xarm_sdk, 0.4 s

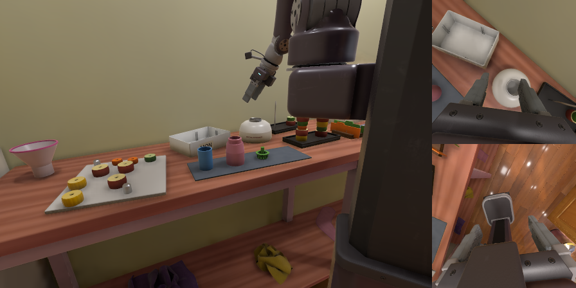R 328 -124 1107, 0 0 -100, 0 -100 0, 94. L 353 452 1049, 7 54 -84, 99 -11 1, 59. Base. Camera -460 147 1141, 82 48 -31, 49 -87 -5
right.set_servo_cartesian([327.5, -124.0, 1107.2, 179.9, 0.1, 0.0])
right.set_gripper_position(850)
left.set_servo_cartesian([353.1, 451.7, 1048.9, 179.0, -33.3, 84.0])
left.set_gripper_position(532)
base.move(0.0, 0.0, 0.0)

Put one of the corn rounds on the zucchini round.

right.set_servo_cartesian([327.1, -124.2, 1107.2, 179.9, 0.0, 0.0])
left.set_servo_cartesian([260.5, 499.3, 1040.0, 179.7, -33.7, 96.6])
base.move(0.1, 0.0, 0.0)
